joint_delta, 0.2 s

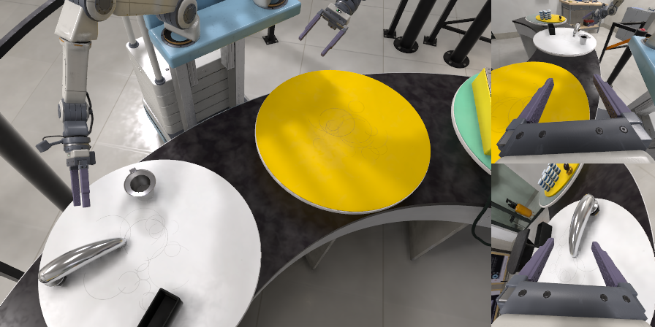R joints 66 49 101 121 38 84, 649 -691 228, 76 -40 -52, -64 -33 -69, 76. L joints 36 27 135 61 75 26, 573 145 316, 20 -90 -38, -95 -28 16, 80. Torso joints 760. Camera 1213 -550 1085, -43 29 -86, 55 83 1

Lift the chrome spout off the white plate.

R463562348391384758500
